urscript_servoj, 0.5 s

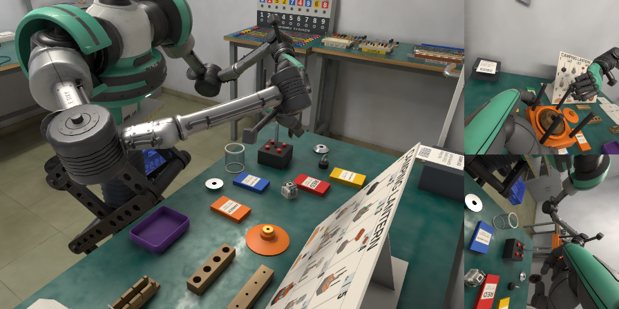R joints 79 47 -67 91 127 -72 -113, 507 -67 191, 36 52 -78, -74 66 10, 6, tips 18 32 107, 18 60 108, 7 45 63, -10 43 56, -22 42 51. L joints 19 31 0 121 81 -75 34, 446 103 204, -23 -81 -53, -96 27 0, 70, tips 15 -5 125, 22 -90 126, 6 -91 125, -10 -43 56, -22 -42 51. Torso joints 236. Base. Camera 615 -797 561, -28 81 -52, 95 32 -1
servoj([1.3852, 0.8286, -1.1749, 1.5964, 2.2197, -1.2550, -1.9779]) # right
rq_move(240) # right
set_thumb([0.018, 0.032, 0.107]) # right
set_index([0.018, 0.060, 0.108]) # right
set_middle([0.007, 0.045, 0.063]) # right
set_ring([-0.010, 0.043, 0.056]) # right
set_little([-0.022, 0.042, 0.051]) # right
servoj([0.3345, 0.5491, 0.0001, 2.1150, 1.4124, -1.3075, 0.5918]) # left
rq_move(68) # left
set_thumb([0.015, -0.005, 0.125]) # left
set_index([0.022, -0.090, 0.126]) # left
set_middle([0.006, -0.091, 0.125]) # left
set_ring([-0.010, -0.043, 0.056]) # left
set_little([-0.022, -0.042, 0.051]) # left
set_torso([0.236])
set_base([0.000, 0.000, 0.0000])

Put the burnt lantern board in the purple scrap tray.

servoj([1.4224, 0.8258, -1.1628, 1.5958, 2.2344, -1.2797, -1.9434]) # right
rq_move(255) # right
set_thumb([0.018, 0.038, 0.103]) # right
set_index([0.019, 0.053, 0.105]) # right
set_ring([-0.010, 0.044, 0.055]) # right
set_little([-0.021, 0.042, 0.051]) # right
servoj([0.3781, 0.5587, 0.0025, 2.1244, 1.4256, -1.3311, 0.6368]) # left
rq_move(107) # left
set_thumb([0.016, -0.030, 0.123]) # left
set_index([0.021, -0.078, 0.126]) # left
set_middle([0.006, -0.078, 0.123]) # left
set_little([-0.021, -0.041, 0.052]) # left
set_base([0.000, 0.000, 0.0001])
